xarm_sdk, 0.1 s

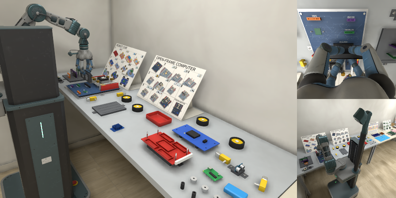R 200 -399 117, 1 -1 -100, 71 -71 1, 23, tips 0 -21 155, 21 0 157, 0 21 156, -21 0 156. Base. Camera -1248 165 558, 73 -57 -39, -60 -80 5
arm.set_servo_cartesian([199.6, -398.6, 117.1, 179.3, -0.1, 44.9])
arm.set_gripper_position(122)
arm.move_thumb(0.0, -21.2, 155.3)
arm.move_index(21.1, 0.0, 156.9)
arm.move_middle(0.0, 20.9, 156.4)
arm.move_ring(-20.7, 0.0, 156.4)
base.move(0.0, 0.0, 0.0)

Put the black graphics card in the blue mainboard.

arm.set_servo_cartesian([187.0, -393.8, 107.1, 179.7, 0.0, 44.9])
arm.set_gripper_position(46)
arm.move_thumb(0.0, 5.5, 138.8)
arm.move_index(-22.3, 0.0, 123.5)
arm.move_middle(0.0, -20.0, 125.4)
arm.move_ring(20.7, 0.0, 124.4)
base.move(0.2, 0.0, 0.0)
